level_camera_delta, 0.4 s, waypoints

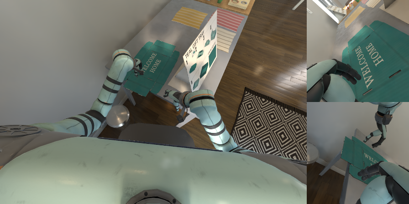R 88 486 201, 0 100 0, -58 0 82, 81, tips 13 -10 103, 18 89 104, 3 90 105. L -95 504 414, -1 100 0, -25 0 -97, 52, tips 13 -7 105, 18 -71 105, 3 -72 105. Base. Head 6 63. Camera 1400, -1 92 39, 100 1 0

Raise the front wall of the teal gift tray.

R500500500500500500500t500500500 L530528572501513499482t500491500i500510500m500511500 B500500500
